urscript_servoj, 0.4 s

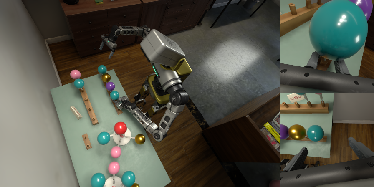R joints -38 57 48 126 78 -76 -11, 350 -407 259, 51 20 -84, 38 -93 1, 110. L joints 26 32 -74 105 14 -25 24, 372 -52 77, 44 -74 -52, -86 -51 1, 36. Torso joints 481. Base. Camera 508 417 1207, -29 -36 -89, -92 35 16
servoj([-0.6578, 1.0030, 0.8298, 2.2024, 1.3585, -1.3233, -0.1950]) # right
rq_move(0) # right
servoj([0.4538, 0.5524, -1.2998, 1.8293, 0.2391, -0.4446, 0.4164]) # left
rq_move(172) # left
set_torso([0.481])
set_base([0.000, 0.000, 0.0000])

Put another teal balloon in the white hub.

servoj([0.4575, 0.5525, -1.3015, 1.8347, 0.2402, -0.4583, 0.4154]) # left
rq_move(255) # left
set_base([0.000, 0.000, -0.0001])
